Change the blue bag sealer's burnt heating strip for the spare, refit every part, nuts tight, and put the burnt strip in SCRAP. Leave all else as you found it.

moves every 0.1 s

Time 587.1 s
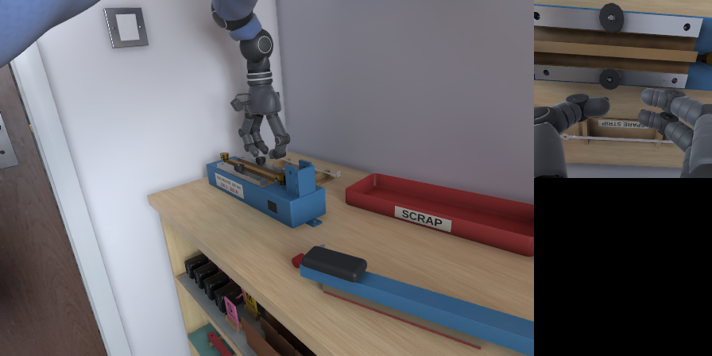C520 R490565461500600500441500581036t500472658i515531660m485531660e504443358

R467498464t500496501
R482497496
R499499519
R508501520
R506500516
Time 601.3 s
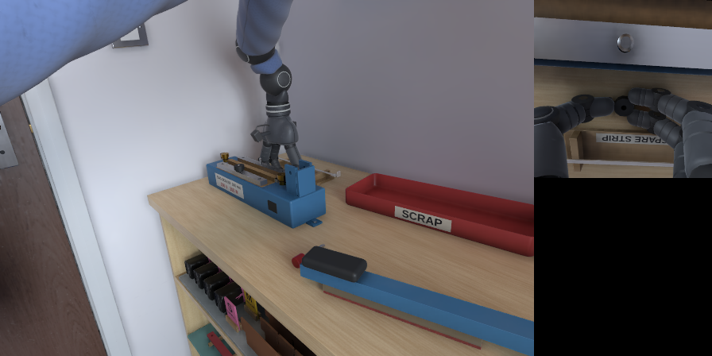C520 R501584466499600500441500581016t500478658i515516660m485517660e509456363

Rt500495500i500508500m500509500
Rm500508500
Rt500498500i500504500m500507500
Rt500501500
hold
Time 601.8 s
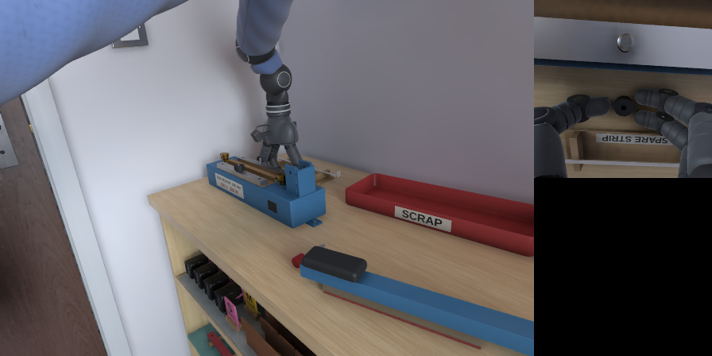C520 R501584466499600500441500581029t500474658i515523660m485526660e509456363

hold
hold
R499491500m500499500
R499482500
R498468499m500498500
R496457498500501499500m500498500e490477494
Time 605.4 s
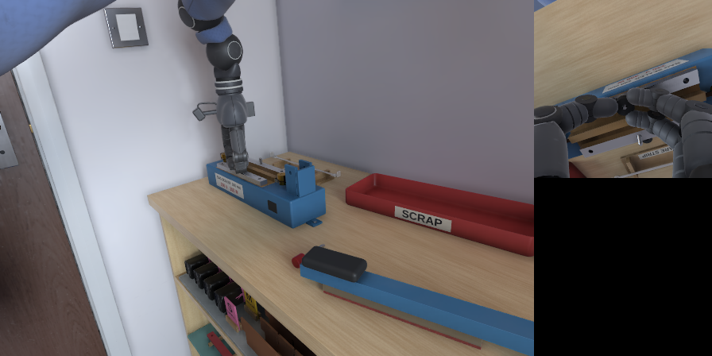C520 R475566446499600500474500597009t500482657i515514659m485515659e512444348

R499498501500459500500
R499499501501457500500e491488500
R499499501501457500500
R499498501500460500500
R498498501500475500500
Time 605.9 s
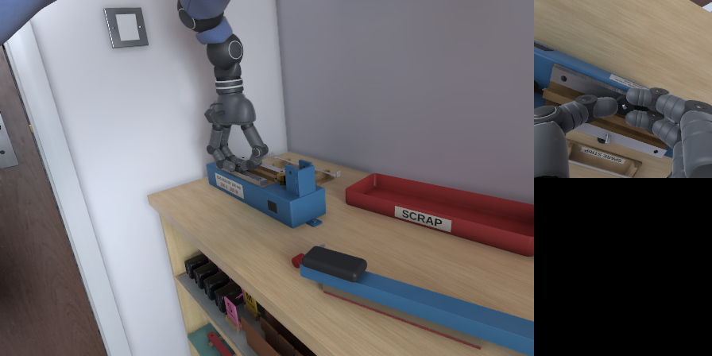C520 R475566446500600499413500550009t500482657i515513659m485514659e507437348

hold
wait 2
Rt500509495i500492496m500492496
Rt500501500i500499500m500499500
Rt500499500i500501500m500501500
R499499500t500498500i500503500m500503500
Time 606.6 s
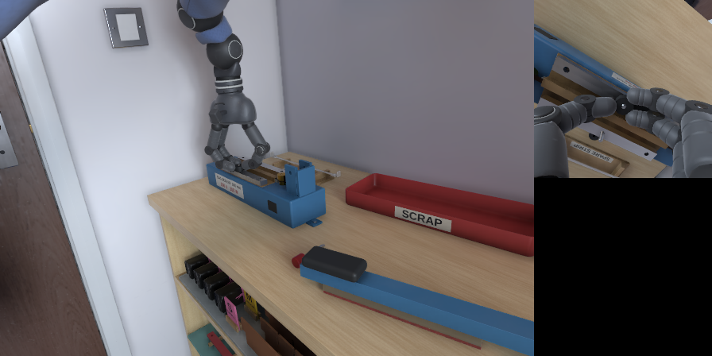C520 R475565446500600500410500543013t500480658i515515660m485515660e506437348

Rt500497499i500504499m500504499
Rt500492501i500510500m500509500
Rt500485502i500517500m500516500
Rt500490501i500513500m500512500
Rt500496500i500507500m500507500
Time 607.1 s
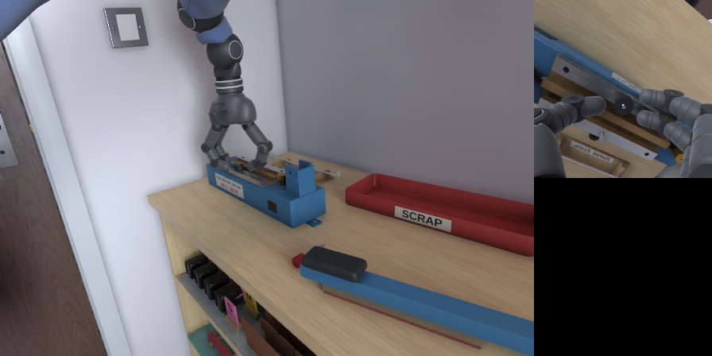C520 R475566446500600500410500544041t500467659i515530660m485530660e507437348

hold
hold
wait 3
R498498500500507500500e501501501
R498497500500520500500
R495497500500529500500
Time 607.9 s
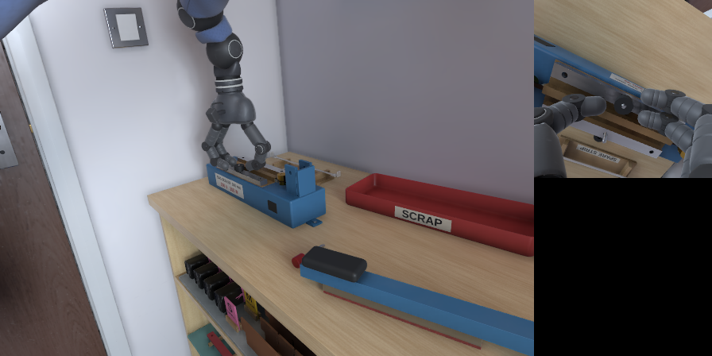C520 R475565446499600500417500556040t500468659i515531660m485531660e507437348

R491497500500532500500e506510502
R490497503500525499500
R492498510500511499500
R495499511
hold
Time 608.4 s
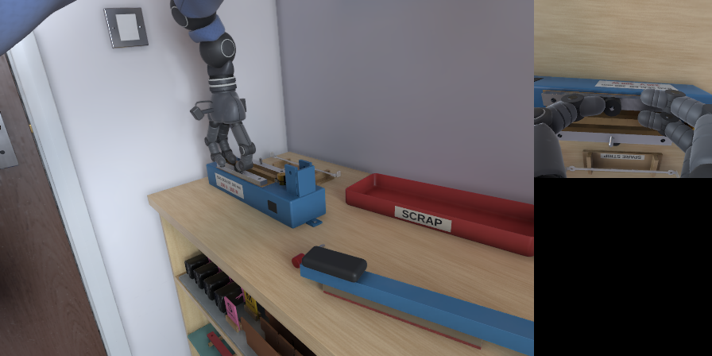C520 R472564448500600500441500581043t500465659i515531660m485531660e507440351

R500499502500500500500t500503499
Rt500504499
hold
Rt500505498
R501499504
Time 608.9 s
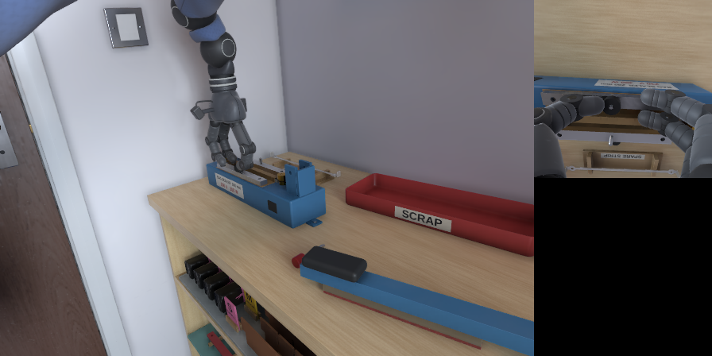C520 R472564449500600500442500581043t500465659i515531660m485531660e507440351

R505499509t500506498
R505499514
R500500518t500508498
R493501519
R487501518t500512497
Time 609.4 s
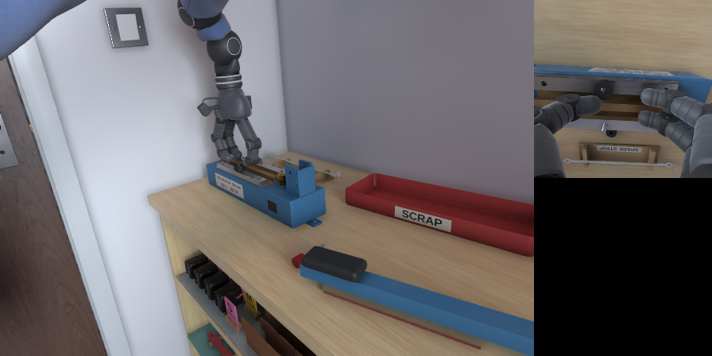C520 R474564455500600499441501581045t500463659i515531660m485531660e505441356

R497501510t500512497e497503507
R524501499t500508499e507503492
R522499480t500500501e516501477
R485499458t500495501e517496470
R467498464t500494501e509495480
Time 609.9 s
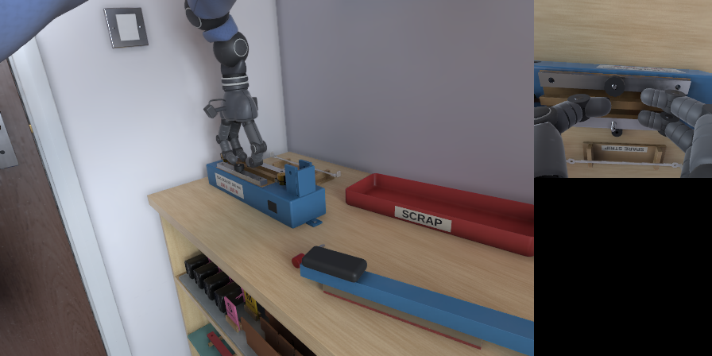C520 R476565449500600500441500581036t500472658i515531660m485531660e508440350

R481498495t500496501e499500502
R499499518e494505515
R508500520e495505514
R507499516e497504510
R500500517t500505499e495505513
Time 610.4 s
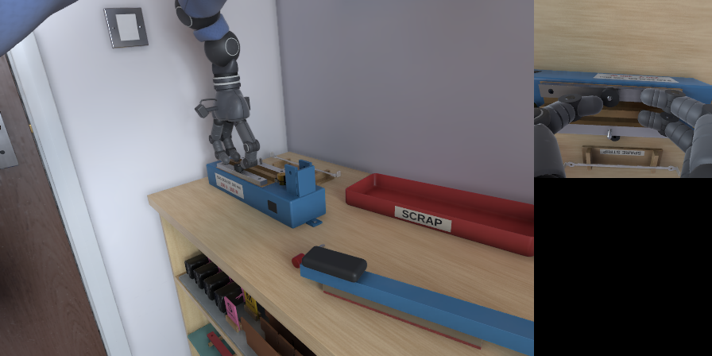C520 R474564451500600499442500581045t500463660i515531660m485531660e506440353

R493501518t500507498e494505515
R488501518t500510497e493505515
R497501511t500512497e499505507
R521501499t500510498e509506493
R521499480t500502500e516501478
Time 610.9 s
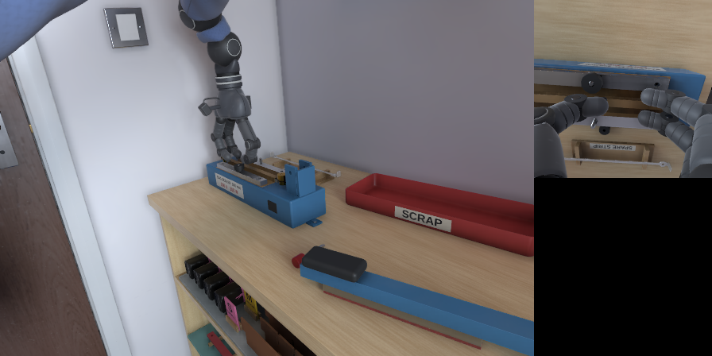C520 R477564457500600499441501581037t500471657i515531660m485531660e504441357

R486499458t500497501e517496470
R467498464e509495480
R482498496t500497501e499500502
R499499518e494505515
R508500520e495505513
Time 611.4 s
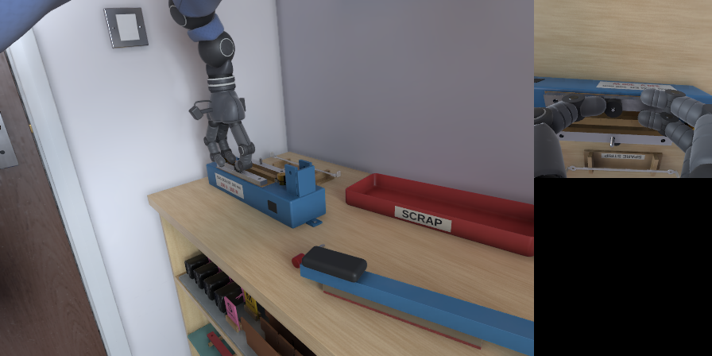C520 R472564448500600500441500581043t500466659i515531660m485531660e507440351

R507499516
R500500517t500505499
R493500518t500507498
R487500518t500510498
R497501511t500512497
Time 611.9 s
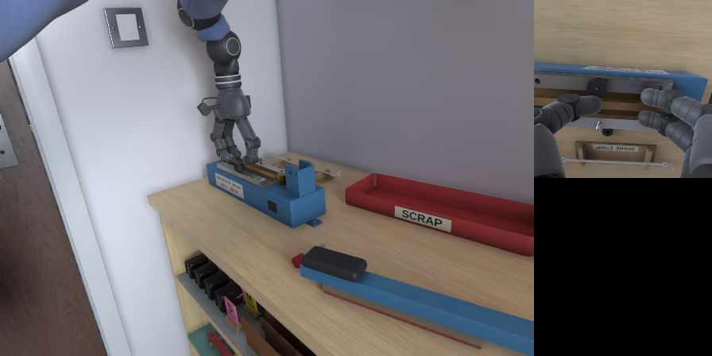C520 R473564457500600499441501581044t500464659i515531660m485531660e503441357

R522501499t500510498e508504493
R521499480t500501500e515500478
R485498458t500497501e516495470
R467498464t500496501e509495480
R482498496t500497501e499500502
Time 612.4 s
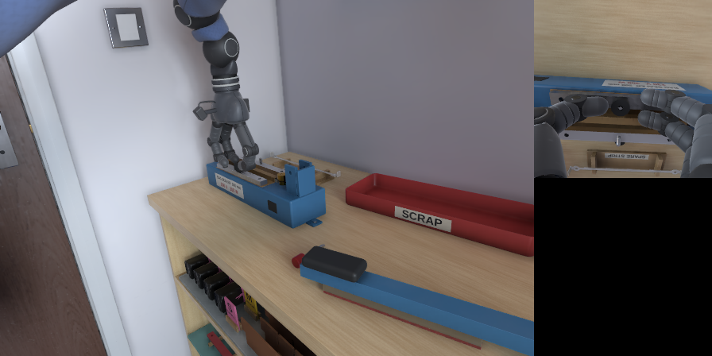C520 R472564445500600501441500581039t500470658i515531660m485531660e509439348

R499500519e494505516
R508501520e496506514
R507499516e497504510
R500499516t500505499e495504512
R492500518t500507498e493504515
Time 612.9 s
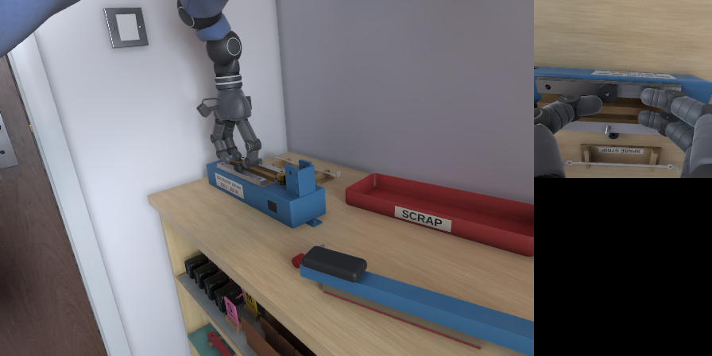C520 R474564453500600499441501581047t500461660i515531660m485531660e505440354

R487500518t500510497
R497500511t500512497
R522501499t500510498
R521499479t500501500
R485499458t500497501e516495470
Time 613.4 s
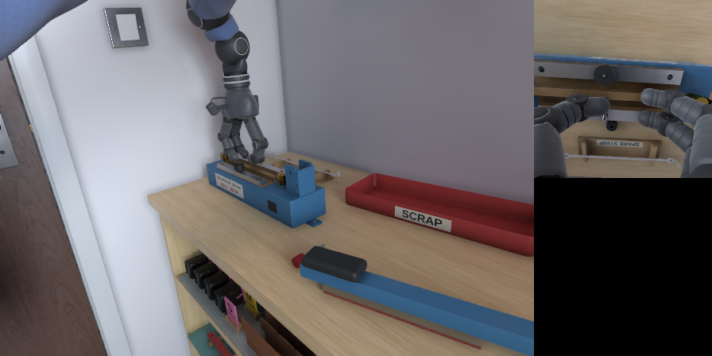C520 R479564454500600499441500581036t500472657i515531660m485531660e507441353

R467498465t500496501e507493480
R482498496t500497501
R497499515
R501501512
hold
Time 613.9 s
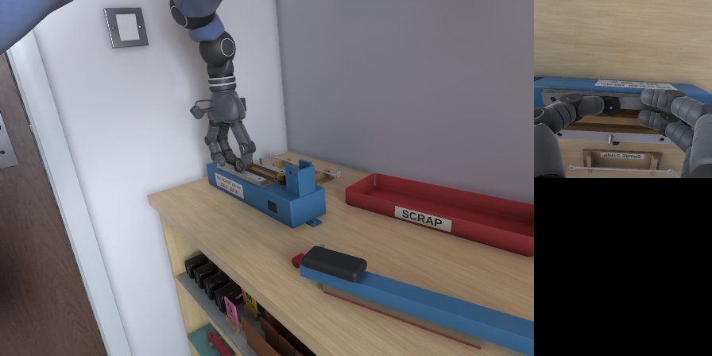C520 R472564448500600500441500581043t500465659i515531660m485531660e507440351

Rt500504499
Rt500504499
R501499504t500504499
R505499509t500505499
R505499514
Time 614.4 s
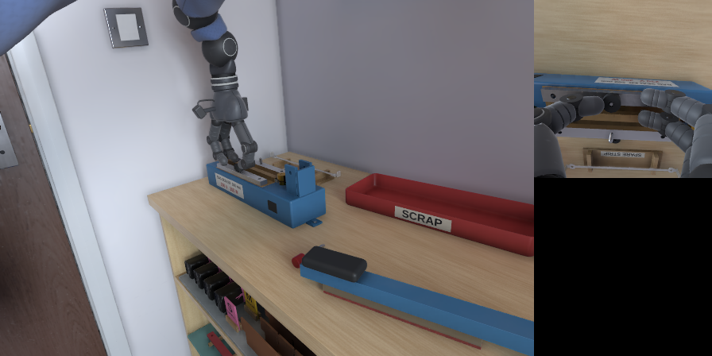C520 R473564450500600500441500581043t500465659i515531660m485531660e507440352

R500499518t500507499
R493500519
R487500519t500511497
R497501511t500512497e497503507
R522501499e507503493
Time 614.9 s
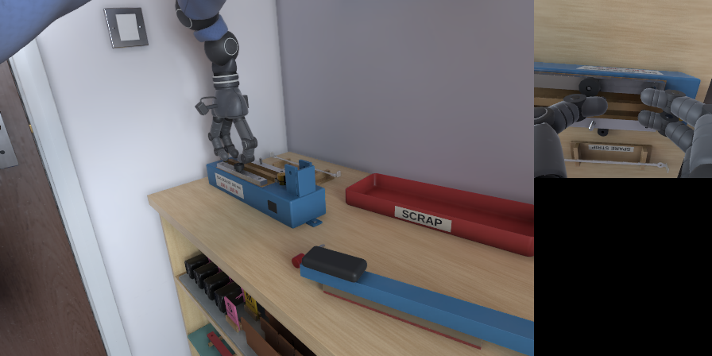C520 R473564458500600499441501580037t500471658i515531660m485531660e503441358

R521499480t500501500e516500478
R485499458t500495501e517496470
R467498464e509496480
R482497496t500496501e498500502
R499499519e494504515
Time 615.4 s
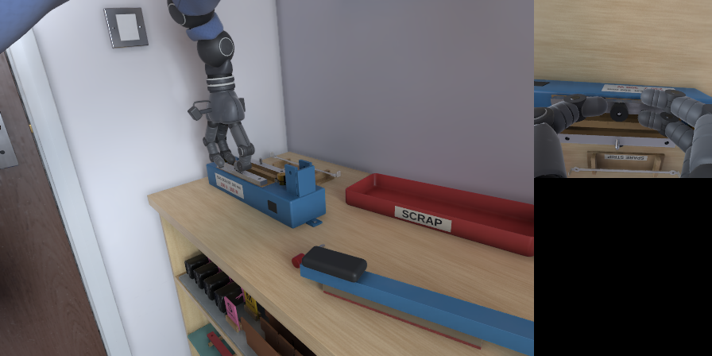C520 R471563446500600501441500581039t500469658i515531660m485531660e508439349

R507501520e496505514
R507500516e497504510
R500500516t500505499
R493500518t500507498
R488500518t500510497
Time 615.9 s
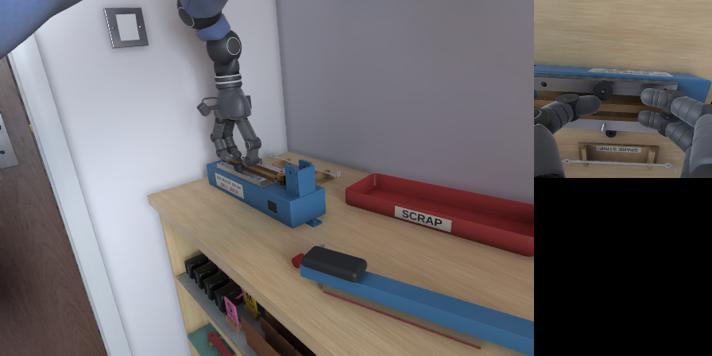C520 R474564455500600499441501581047t500461660i515531660m485531660e504441356

R498500510t500511497
R523500499t500508499
R521499480t500501500e515500478
R485499458t500497501e515494470
R467498464e508495480
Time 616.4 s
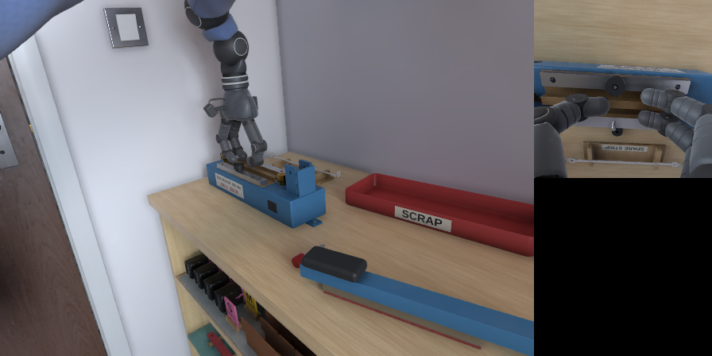C520 R476564449500600500441500581037t500471658i515531660m485531660e508440350

R481498496t500497501e499500502
R499500519e494504516
R508500520
R507499516
R500500516t500505499
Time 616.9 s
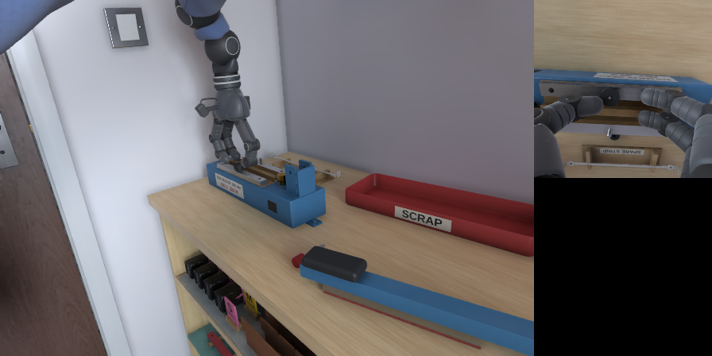C520 R474564452500600500441500581045t500463660i515531660m485531660e506440353

R492500517t500506499
R487499517t500508498
R498499510t500509498
R523500498t500506499e507503493
R521499480t500501500e515500478
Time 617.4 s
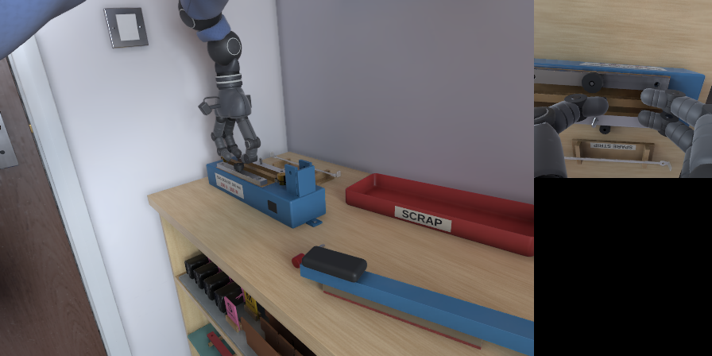C520 R477564457500600499441501581037t500471658i515531660m485531660e504441356

R485499458t500498500e516495470
R467498464t500497501e508495480
R482497496e498500502
R497500516e495504514
R501501512t500499500
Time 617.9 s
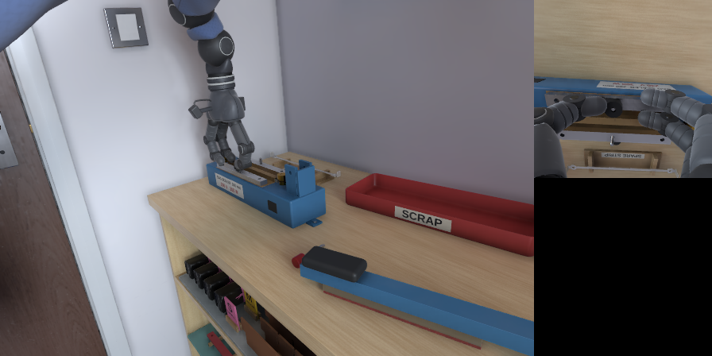C520 R471564448500600500441500581041t500467659i515531660m485531660e507439351

hold
hold
Rt500503499
R501500498t500504499
R506500490
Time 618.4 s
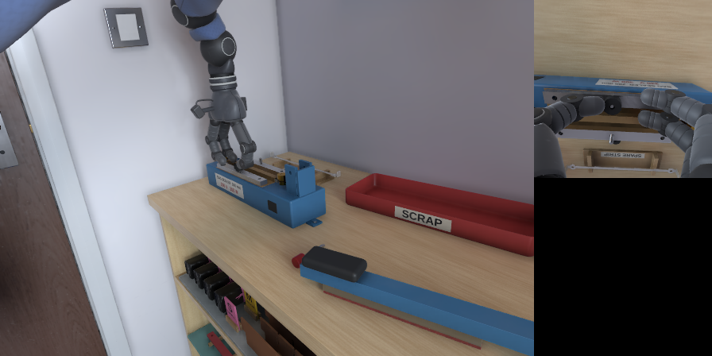C520 R472564448500600500441500581041t500467658i515531660m485531660e507439351

R508501488500501500500
R505500494500503500500
R500501500500505500500t500504500i500495500m500496500
R499502502500505500500t500504501
R499502501500504500500m500496500
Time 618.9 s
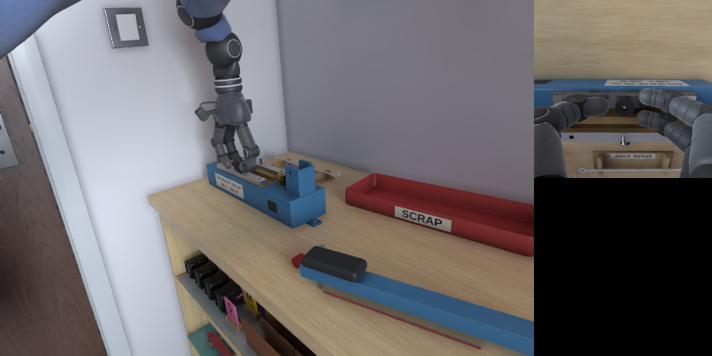C520 R475565446500600500446500584033t500472658i515528660m485528660e510441348

Rt500502500i500496500m500496500
Rt500498500i500500501m500500501
Rt500500499i500498500m500499500
Rt500501500i500497500m500497500
Rt500504500i500495500m500495500
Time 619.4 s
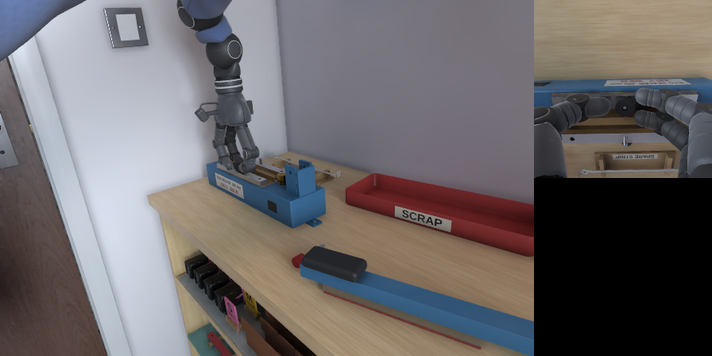C520 R475565446500600500448500585028t500473658i515523660m485524660e510441348

Rt500504500i500495500m500495500
Rt500504500i500495500m500495500
Rt500503500i500495500m500495500
Rt500503500i500495500m500495500
Rt500503500i500495500m500495500
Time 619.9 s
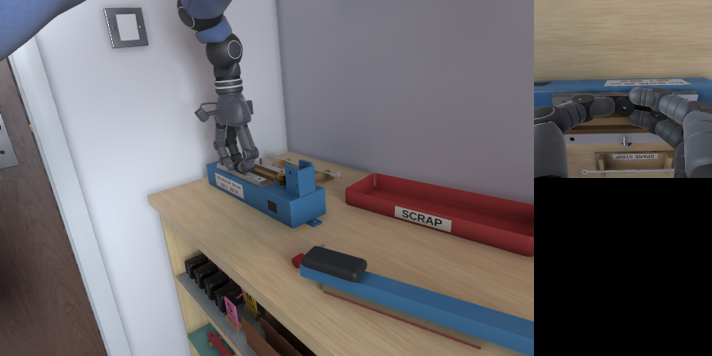C520 R475565446500600500448500585015t500479658i515516660m485517660e510441348

Rt500504500i500495500m500499500
Rt500499500i500499500
Rt500501499i500499499m500498499
Rt500503498i500498498m500496498
Rt500503498m500497498
